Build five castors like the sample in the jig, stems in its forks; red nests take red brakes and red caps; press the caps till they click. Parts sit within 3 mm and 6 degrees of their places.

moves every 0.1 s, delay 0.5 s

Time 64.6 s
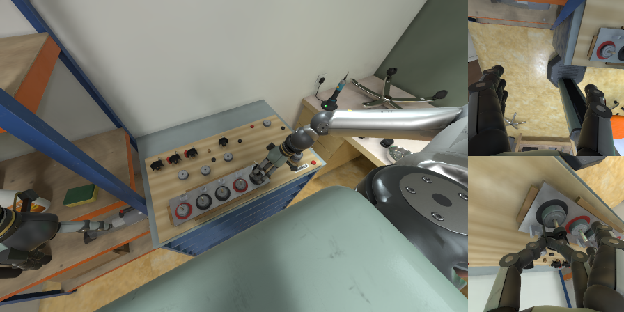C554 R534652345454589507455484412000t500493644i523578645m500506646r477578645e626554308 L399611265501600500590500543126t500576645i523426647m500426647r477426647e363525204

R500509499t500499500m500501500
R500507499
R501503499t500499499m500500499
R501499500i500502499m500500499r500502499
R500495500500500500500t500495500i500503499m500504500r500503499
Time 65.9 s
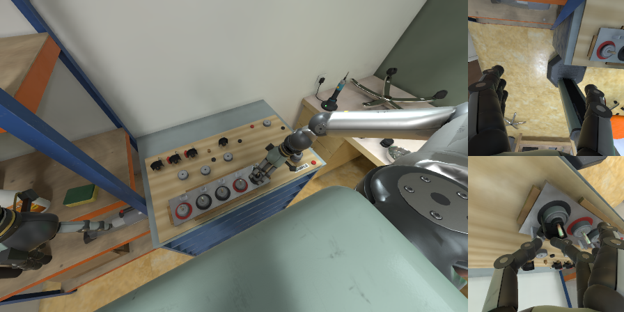C554 R533652347454589507455484412018t500482645i523590639m500517646r477592637e625555311 L399611265500600500590500543126t500576645i523426647m500426647r477426647e363525204

R469499536e463500531
R469499536501500499500e460499530
R469500537501499499500
R469501538501499499500
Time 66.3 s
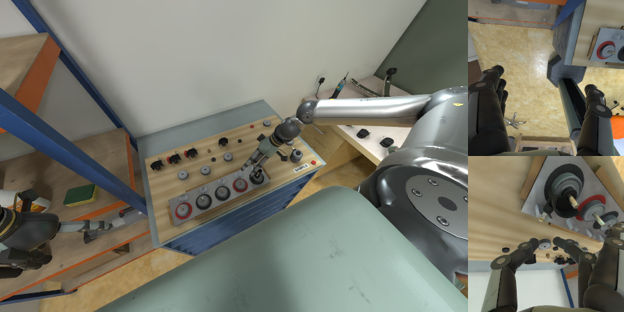C554 R521650362455589506457484411022t500480645i523599632m500519646r477602630e613554325 L399611265500600500590500543126t500576645i523426647m500426647r477426647e363525204

R469502537
R472503533501500499500
R476502528
R484501519501500500500
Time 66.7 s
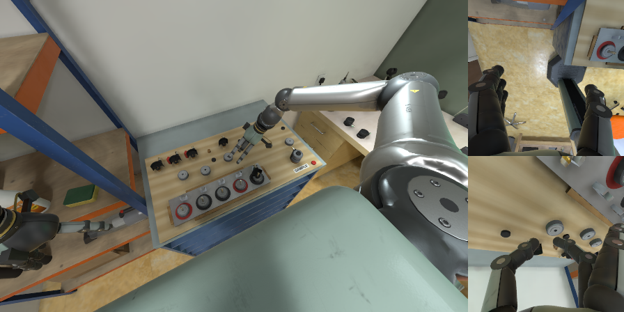C554 R509650377456590506458485411022t500480645i523599632m500519646r477602630e596554337 L400611265500600500590500543126t500576645i523426647m500426647r477426647e363525204

R491501511
R497500504
hold
hold
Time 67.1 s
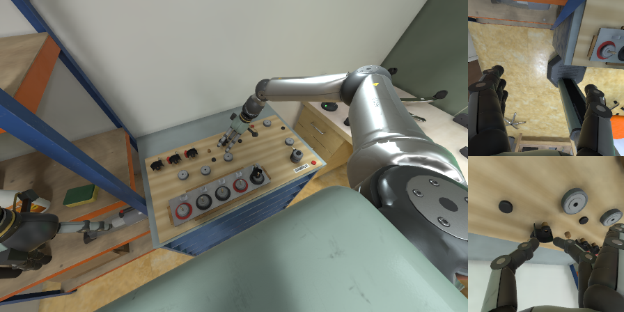C554 R495652394458590506458486410022t500480645i523599632m500519646r477602630e579556345 L400611265501600500590500543126t500576645i523426647m500426647r477426647e364525203

hold
R501508500500501499500t500502500i500503497m500499500
R502516500499502499500t500505500m500496500
R502519499
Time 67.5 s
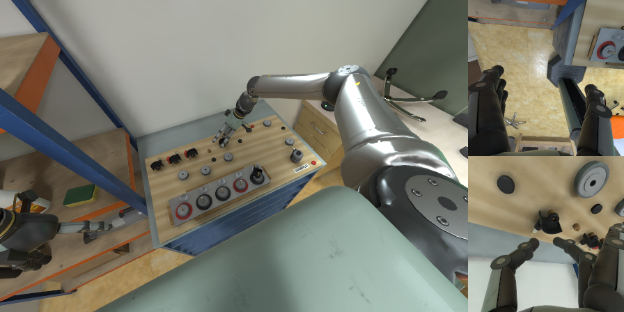C554 R492652397458590506458487410022t500480645i523599632m500519646r477602630e575556346 L400611265501600500590500543126t500576645i523426647m500426647r477426647e363525203

R502516500t500505500m500496500
R502512499t500505500m500496500
R500506499t500505500m500496500
R500503499500500499500t500505500m500496500
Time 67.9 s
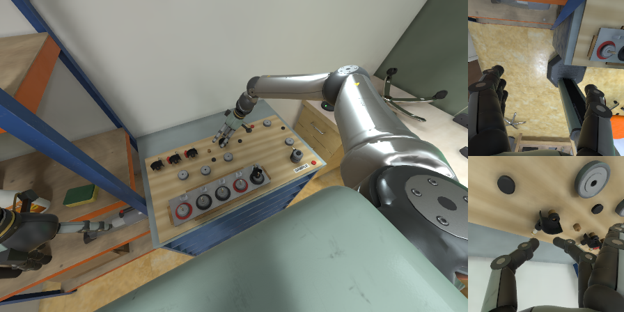C554 R492655397458591507457487410021t500480645i523599632m500519646r477602630e573558346 L400611265501600500590500543126t500576645i523426647m500426647r477426647e363525203

Rt500505500m500496500
Rt500505500m500496500
Rt500505500m500496500
Rt500499500m500495500
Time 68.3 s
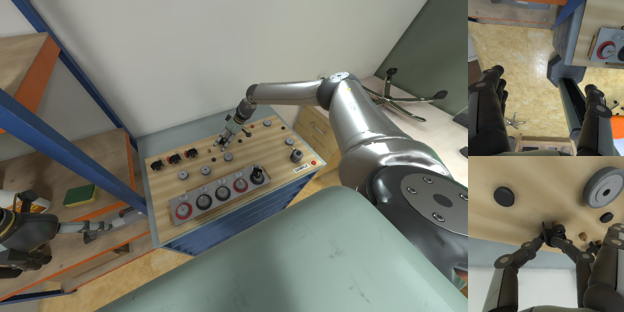C554 R493661397458591506457486411010t500486645i523598633m500514646r477602630e572561346 L400611265501600500590500543126t500576645i523426647m500426647r477426647e363525203

R501498499t500501500m500499500
R501494499t500511495i500503498m500485493r500498502
R501489498t500521489i500499500m500473483r500494505e501492500
R501482492t500526483i500496503m500464474
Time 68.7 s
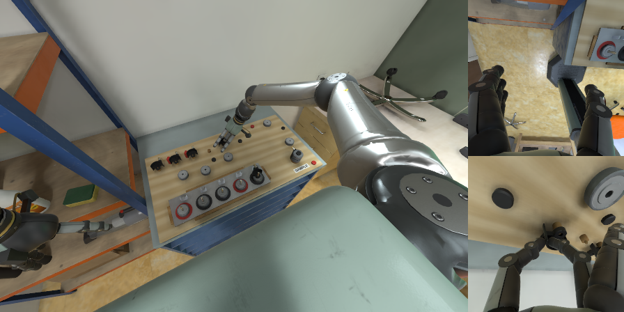C554 R493662398459591506457487411000t500491645i523598633m500509647r477602630e571561346 L400611265501600500590500543126t500576645i523426647m500426647r477426647e363525203

R500476484t500525485i500494505m500465475r500494505
R501477470i500494505m500464475r500494505
R502479458501500501500i500493505r500493505
R502483452
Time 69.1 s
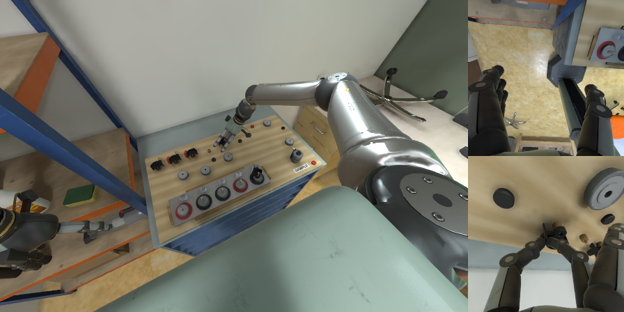C554 R493661397459591506457487411000t500492645i523599632m500507646r477601630e572560346 L400611265501600500590500543126t500576645i523426647m500426647r477426647e363525203

R502486448e520494493
R501490448i500496502r500495503e517495493
R501492448i500496503r500495503e513499494
R501493447i500495503r500495503e513501494
